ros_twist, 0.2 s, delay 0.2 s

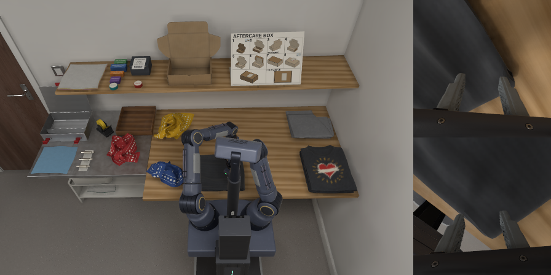R 312 -26 885, -6 -5 -100, 77 -64 -2, 48. L 508 -29 886, -6 -5 -100, 76 -64 -2, 46. Base. Camera -720 77 2449, 66 3 -75, 1 -100 -3

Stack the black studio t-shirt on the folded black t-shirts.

right_twist: {linear: {x: 0.002, y: -0.058, z: -0.018}, angular: {x: 0.05, y: 0.08, z: -0.72}}
right_gripper: {position: 0.045}
left_twist: {linear: {x: -0.006, y: -0.054, z: -0.019}, angular: {x: 0.00, y: 0.08, z: -0.73}}
left_gripper: {position: 0.043}
cmd_vel: {linear: {x: 0.000, y: 0.000}, angular: {z: 0.00}}
